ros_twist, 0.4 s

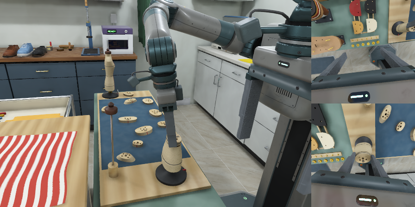R 536 61 159, -17 5 -98, -27 -96 0, 57. L 474 352 298, 0 0 -100, 0 -100 0, 128. Base. Camera 741 579 509, -25 -88 -40, -96 26 3

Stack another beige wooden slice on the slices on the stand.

right_twist: {linear: {x: -0.001, y: 0.000, z: -0.009}, angular: {x: 0.00, y: 0.00, z: 0.00}}
right_gripper: {position: 0.053}
left_twist: {linear: {x: 0.000, y: 0.000, z: 0.000}, angular: {x: 0.00, y: 0.00, z: 0.00}}
left_gripper: {position: 0.128}
cmd_vel: {linear: {x: 0.000, y: 0.000}, angular: {z: 0.000}}
